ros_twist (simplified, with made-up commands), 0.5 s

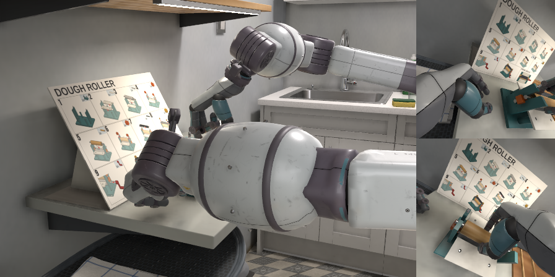R 701 258 982, -8 -2 -100, 100 -5 -8, 19, tips 23 31 153, 25 84 155, 9 56 79. L 697 468 923, -6 -86 -51, -95 -10 28, 24, tips 22 -36 153, 30 -80 155, 6 -80 155. Base. Camera 235 1229 1249, 43 -87 -23, -90 -44 0

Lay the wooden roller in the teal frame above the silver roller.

right_twist: {linear: {x: 0.000, y: -0.002, z: 0.000}, angular: {x: 0.00, y: 0.00, z: 0.00}}
right_gripper: {position: 0.020}
right_thumb: {thumb_x: -0.011, thumb_y: -0.073, thumb_z: 0.024}
right_index: {index_x: -0.010, index_y: 0.069, index_z: 0.024}
right_middle: {middle_x: 0.000, middle_y: 0.000, middle_z: 0.000}
left_twist: {linear: {x: 0.000, y: 0.000, z: 0.000}, angular: {x: 0.00, y: 0.00, z: 0.00}}
left_gripper: {position: 0.024}
left_thumb: {thumb_x: 0.000, thumb_y: 0.000, thumb_z: 0.000}
left_index: {index_x: 0.000, index_y: 0.000, index_z: 0.000}
left_middle: {middle_x: 0.000, middle_y: 0.000, middle_z: 0.000}
cmd_vel: {linear: {x: 0.000, y: 0.000}, angular: {z: 0.000}}
